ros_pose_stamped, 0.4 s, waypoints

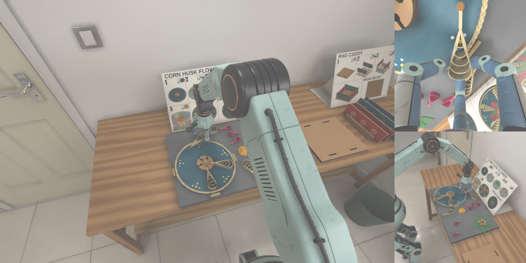R 577 1 72, 0 0 -100, 100 0 0, 32, tips 0 -24 147, 21 12 147, -21 12 146. Base. Camera 47 188 755, 62 -19 -76, -29 -96 0
pose: {position: {x: 0.5774, y: 0.0009, z: 0.0719}, orientation: {x: 0.707, y: 0.707, z: 0.001, w: 0.002}}
gripper: {position: 0.0323}
thumb: {thumb_x: 0.0000, thumb_y: -0.0244, thumb_z: 0.1466}
index: {index_x: 0.0205, index_y: 0.0121, index_z: 0.1466}
middle: {middle_x: -0.0210, middle_y: 0.0121, middle_z: 0.1465}
base: {forward: 0.0000, left: 0.0000, turn_left: 0.000}

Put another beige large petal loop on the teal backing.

pose: {position: {x: 0.5309, y: -0.0322, z: 0.0671}, orientation: {x: 0.560, y: 0.829, z: -0.003, w: -0.003}}
gripper: {position: 0.0176}
thumb: {thumb_x: 0.0000, thumb_y: -0.0150, thumb_z: 0.1430}
index: {index_x: 0.0091, index_y: 0.0053, index_z: 0.1414}
middle: {middle_x: -0.0112, middle_y: 0.0068, middle_z: 0.1422}
base: {forward: -0.0006, left: 0.0000, turn_left: 0.000}
